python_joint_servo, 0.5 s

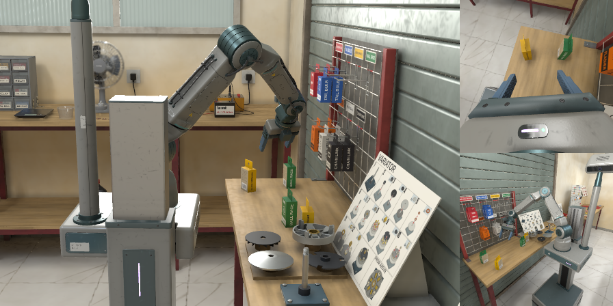R joints 103 36 55 110 13 37 -90, 415 -372 202, 59 19 -78, 37 -93 6, 86. Torso joints 537. Base. Camera -1588 -234 674, 97 1 -24, 1 -100 1
arm.servo_j([1.799, 0.634, 0.957, 1.914, 0.228, 0.644, -1.569])
arm.gripper.move(0.086)
torso.move(0.537)
base.move(0.000, 0.000, 0.000)

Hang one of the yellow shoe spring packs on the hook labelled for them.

arm.servo_j([1.596, 0.733, 0.953, 1.768, -0.037, 0.815, -1.816])
